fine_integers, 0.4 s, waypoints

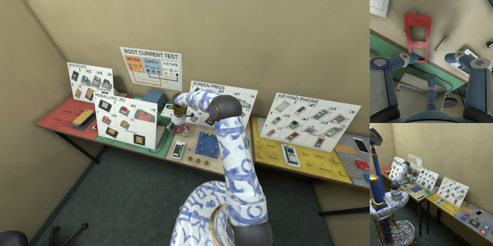R 490 349 51, -4 5 -100, -100 -8 4, 60, tips 0 -38 140, 33 19 140, -33 19 140. Base. Camera 14 172 727, 62 17 -77, 27 -96 0
48988,34873,5091,-23054,21203,1011,6021,0,-3797,13981,3288,1918,13950,-3305,1931,13992,0,0,0

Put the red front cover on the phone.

52210,35963,3398,-21948,22235,1143,6002,0,-3797,13988,3276,1920,13958,-3292,1932,14000,-2,11,0
